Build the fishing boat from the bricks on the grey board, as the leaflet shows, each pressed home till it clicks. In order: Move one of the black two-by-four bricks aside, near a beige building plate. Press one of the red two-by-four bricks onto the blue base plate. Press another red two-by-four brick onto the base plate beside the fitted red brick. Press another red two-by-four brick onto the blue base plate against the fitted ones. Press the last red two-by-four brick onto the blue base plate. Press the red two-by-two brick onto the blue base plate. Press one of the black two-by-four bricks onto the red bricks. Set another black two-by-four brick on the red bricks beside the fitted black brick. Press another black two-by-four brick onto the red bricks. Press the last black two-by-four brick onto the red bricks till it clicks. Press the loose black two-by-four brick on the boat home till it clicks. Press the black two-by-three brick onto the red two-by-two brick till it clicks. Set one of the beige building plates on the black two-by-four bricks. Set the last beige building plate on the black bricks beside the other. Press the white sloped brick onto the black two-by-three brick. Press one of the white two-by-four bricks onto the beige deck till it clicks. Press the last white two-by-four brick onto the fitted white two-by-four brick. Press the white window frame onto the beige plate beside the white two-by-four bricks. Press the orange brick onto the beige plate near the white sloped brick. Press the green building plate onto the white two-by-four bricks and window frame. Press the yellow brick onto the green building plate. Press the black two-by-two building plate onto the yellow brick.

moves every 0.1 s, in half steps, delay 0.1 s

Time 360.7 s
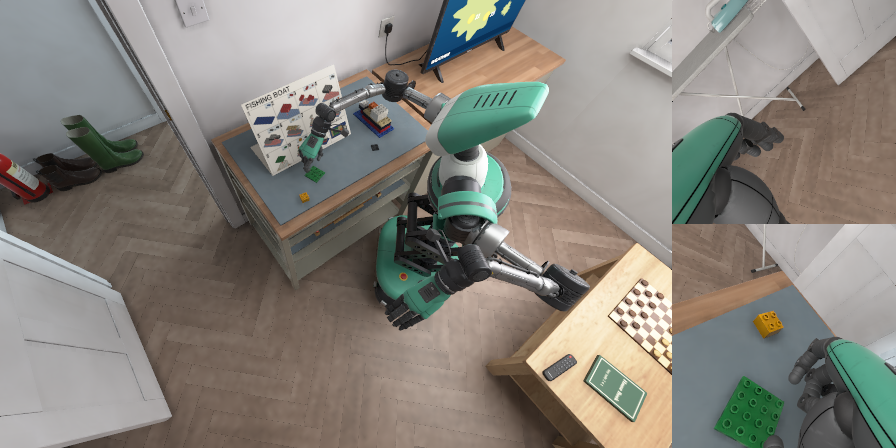C562 R490747445500600500446500416034t515513610i515580611m506543574r490540566l479539560e569701516 L559697296500600500585500552096t515512623i521394624m504394625r487393622l472396602e657685306

hold
R504512499
R507524496498500502500
R509532496
R509534494498500502500
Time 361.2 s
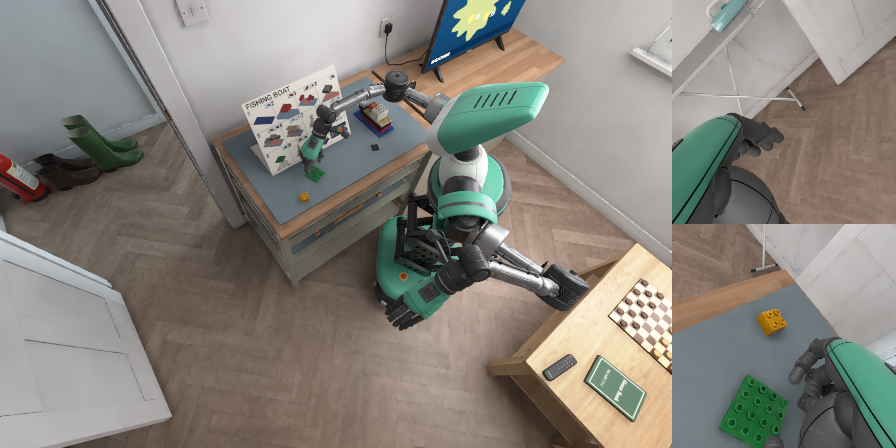C562 R491750445499600499446499416034t515513610i515580611m506543574r490540566l479539560e570703517 L559697296500600500585500552096t515512623i521394624m504394625r487393622l472396602e657685306

R505534497
R502532500
R500526502
R500516500
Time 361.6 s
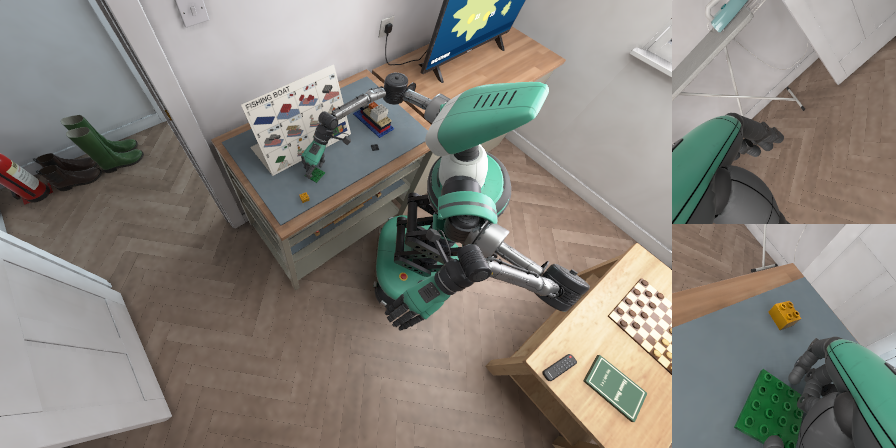C562 R492758444499600499446498416034t515513610i515580611m506543574r490540566l479539560e570706517 L559697296500600500585500552096t515512623i521394624m504394625r487393622l472396602e657685306

R500508500
hold
hold
Rt501503497
Rt501508496
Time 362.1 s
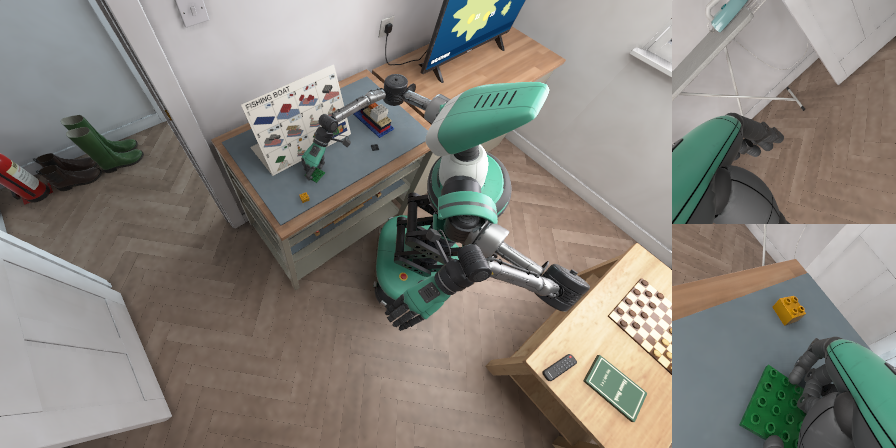C562 R492759444499600498446498416034t515513610i515580610m506543574r490540566l479539560e570707517 L559697296500600500585500552096t515512623i521394624m504394625r487393622l472396602e657685306

Rt501507499i500499500
Rt499504501i500493499m500500499r500500499l500500499
Ri501492499m500500497r500500497l500500497
Rt500505499i501492497
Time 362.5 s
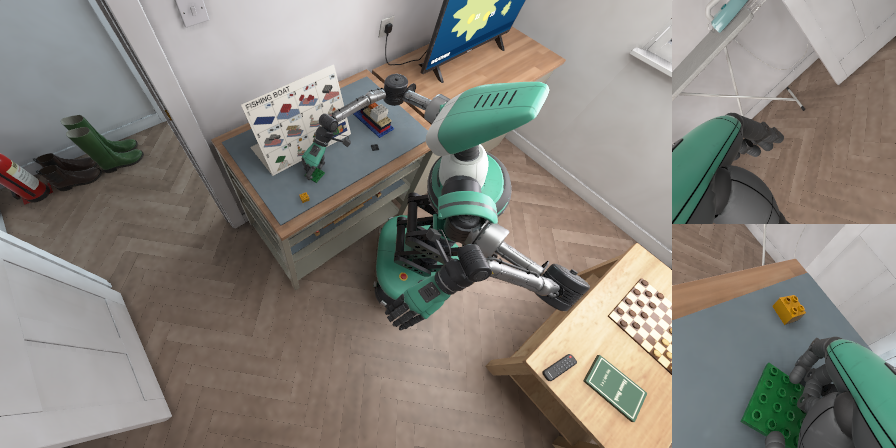C562 R492759445499600498446498416032t516515609i515580610m506543574r490540565l478539559e571707517 L559697296500600500585500552096t515512623i521394624m504394625r487393622l472396602e657685306

R502500500t500507498i501492497m500500497r500500497l501500497
R502494500500500500500t500509498m500500497r500500497l501501498
R500488500
R500480500t501510498i501491498m500500497r500501498l500501498
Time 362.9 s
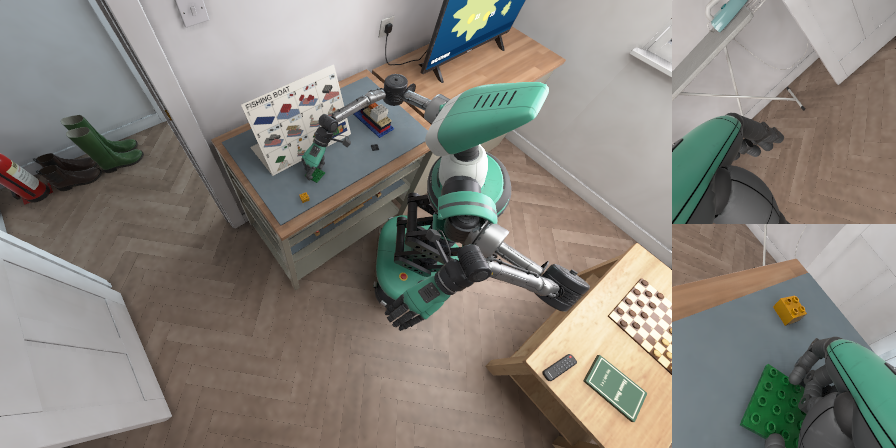C562 R492758444499600499446498416032t515514609i515579609m506543569r490540561l479540555e570707517 L559697296500600500585500552096t515512623i521394624m504394625r487393622l472396602e657685306

R500476500e500484500
R500466500t502512498i502489497m500500497r500501498l500501498
R500462500
R500476500
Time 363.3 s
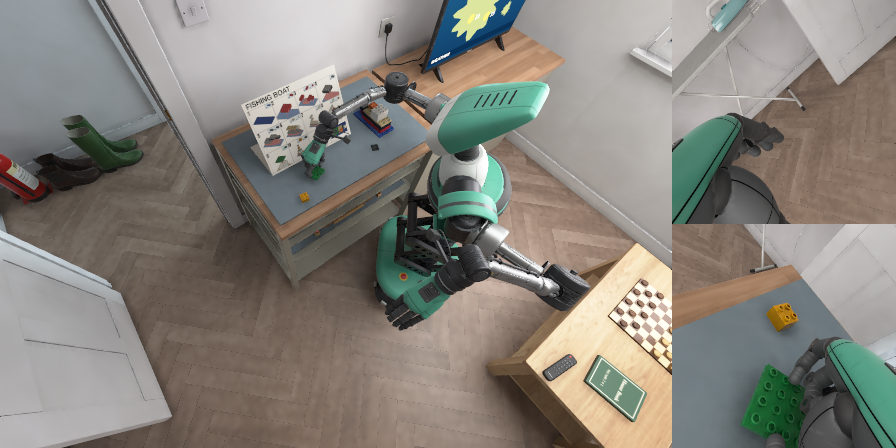C562 R492752444499600499446498416032t515514609i516579610m506544566r490541559l479541553e571703517 L559697296500600500585500552096t515512623i521394624m504394625r487393622l472396602e657685306

Rt502514497i502487497m500501498r499501498l500500499
hold
Rt502515496i501486496m500501498l500500499
R502496502
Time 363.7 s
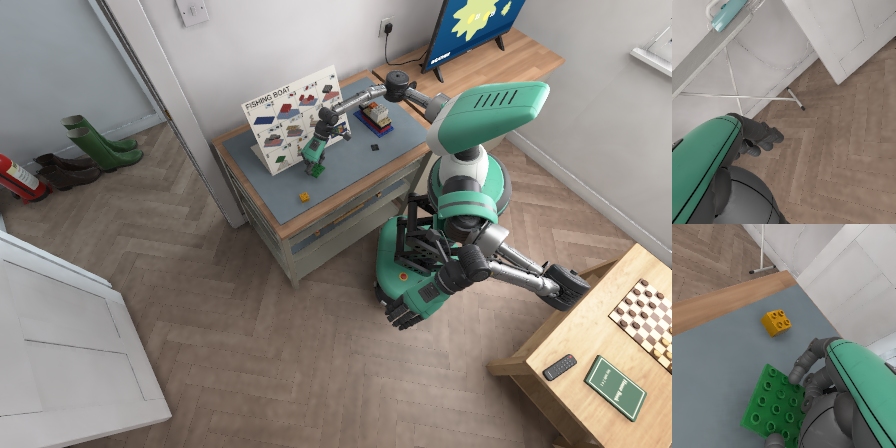C562 R492750444499600499446498416033t515515609i516579610m506544564r490542557l478541552e570703517 L559697296500600500585500552096t515512623i521394624m504394625r487393622l472396602e657685306

R510482510500502500500
R523464524500504500500r500501499l500501499
R545454548500506500500
R566450570500508498500
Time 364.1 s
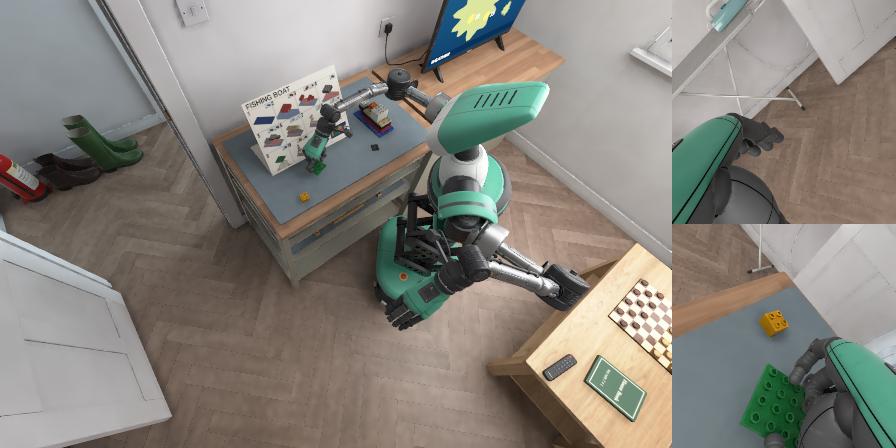C562 R495745448498600499444498417033t516515609i515580610m506545563r490543556l478542551e576701523 L559697296500600500585500552096t515512623i521394624m504394625r487393622l472396602e657685306

R579448584500510498500e590478567
R586448590500510498500
R591450593500510498500
R591452595502510498500
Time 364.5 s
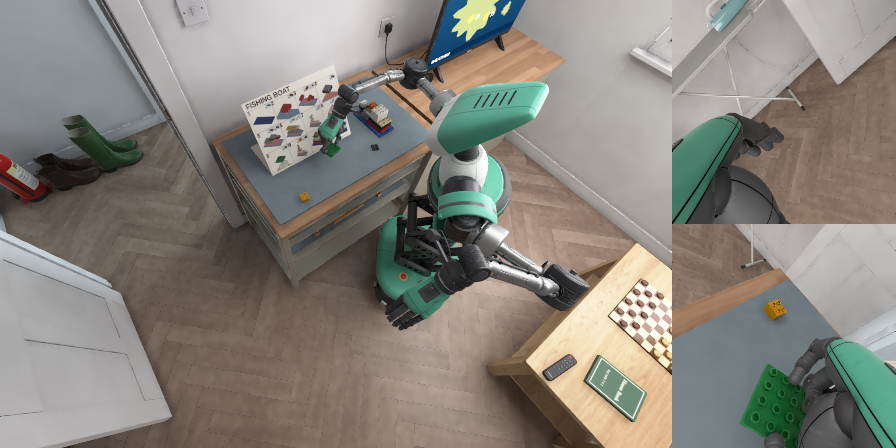C562 R512735466498600499438498421033t516515609i515580610m506545563r490543556l478542551e597698536 L559697296500600500585500552096t515512623i521394624m504394625r487393622l472396602e657685306

R592462597502510498500
R594474599500510498500
R596488600499510496500
R596496600501510496500
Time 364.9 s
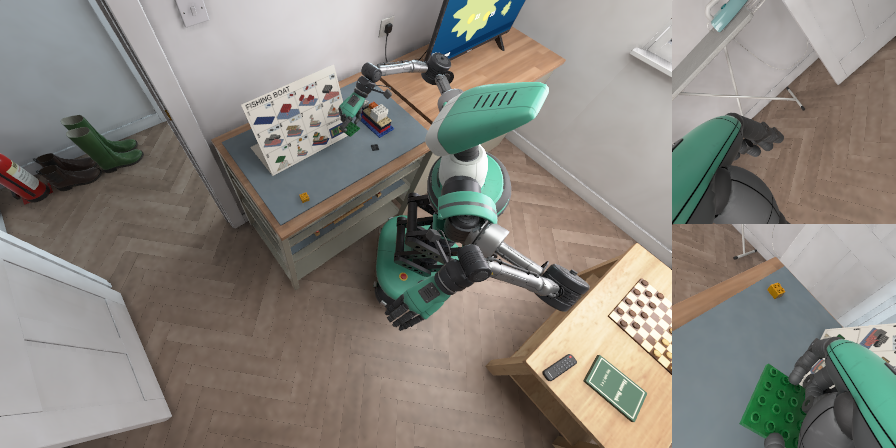C562 R531728487498600499432498427033t516515609i515580610m506545563r490543556l478542551e625699542 L559697296500600500585500552096t515512623i521394624m504394625r487393622l472396602e657685306

R596500600502512498500
R596502600502512498500e620516477
R591502595500510498500e606520470
R581506587500508498500e585518468
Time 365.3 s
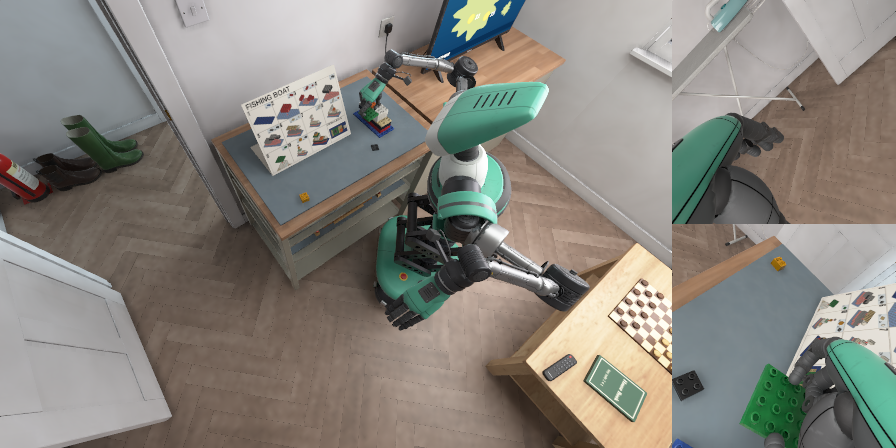C562 R551728509499600500426499433033t516515609i515580610m506545563r490543556l478542551e651702538 L559697296500600500585500552096t515512623i521394624m504394625r487393622l472396602e657685306

R560516565500506498500
R539524541501504496500
R518518519502502498500
hold
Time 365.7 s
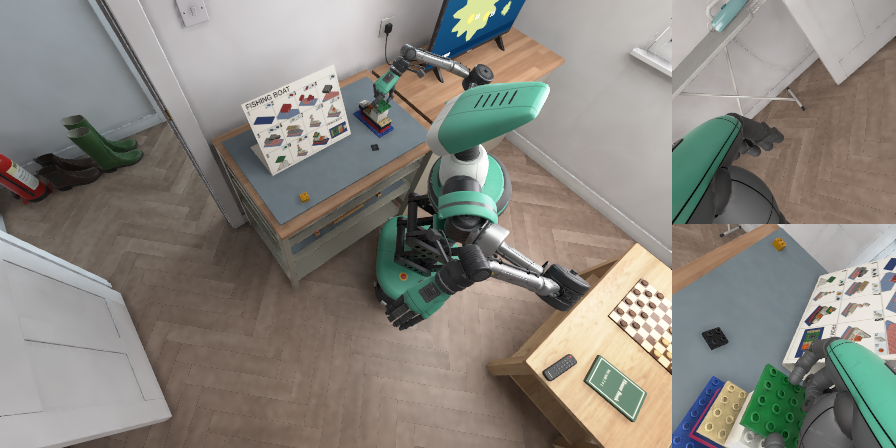C562 R563731521500600500423500436033t516515609i515580610m506545563r490543556l478542551e660703533 L559697296500600500585500552096t515512623i521394624m504394625r487393622l472396602e657685306

hold
R500498500500500498500
hold
hold
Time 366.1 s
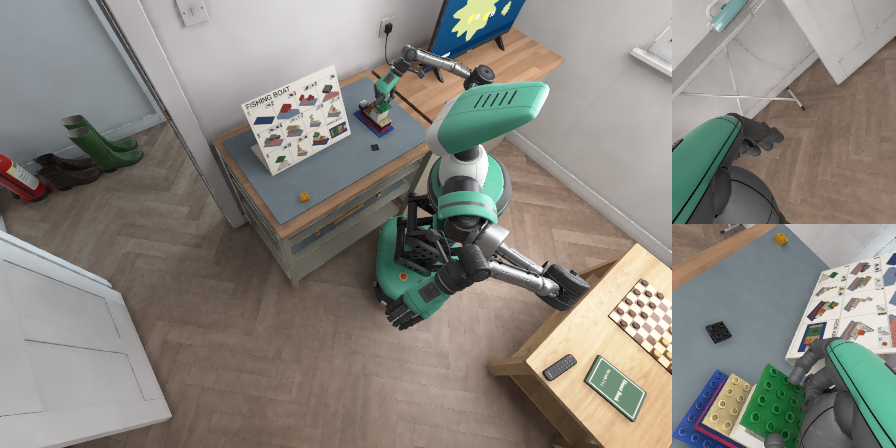C562 R563731521500600500423500436033t516515609i515580610m506545563r490543556l478542551e660703533 L559697296500600500585500552096t515512623i521394624m504394625r487393622l472396602e657685306

R501510504490502502500
R501518506482502502500
R501518504486502501500
R500512502
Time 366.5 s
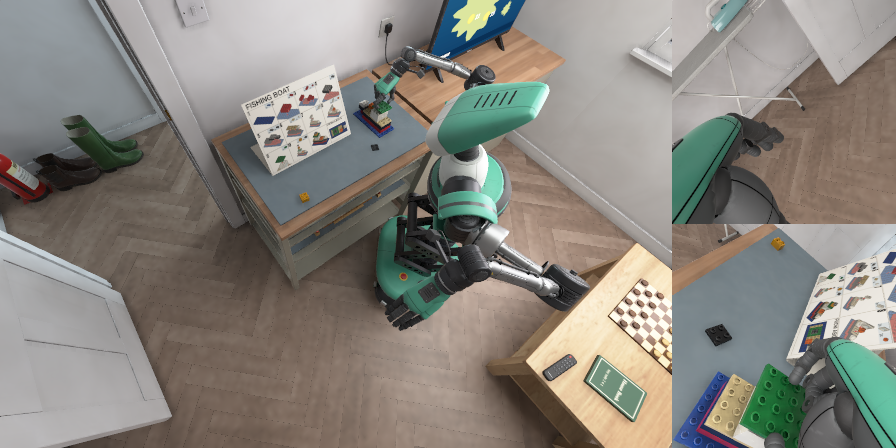C562 R563734521500600492422494437033t516515609i515580610m506545563r490543556l478542551e661704533 L559697296500600500585500552096t515512623i521394624m504394625r487393622l472396602e657685306

R500506500
R500502498
R499500494
R498500492
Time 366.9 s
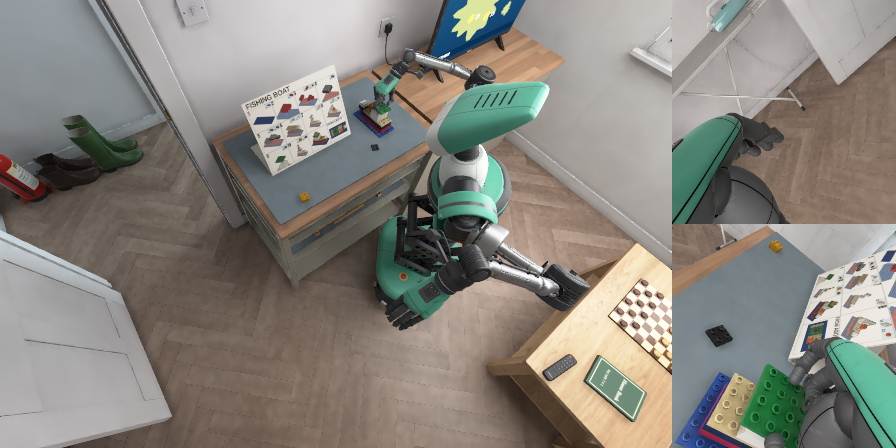C562 R563735521499600491422494437033t516515609i515580610m506545563r490543556l478542551e661704532 L559697296500600500585500552096t515512623i521394624m504394625r487393622l472396602e657685306

R498500492
R501500494t500514497i502485495m500500499
R501500496502500502500
R501500496504500501500
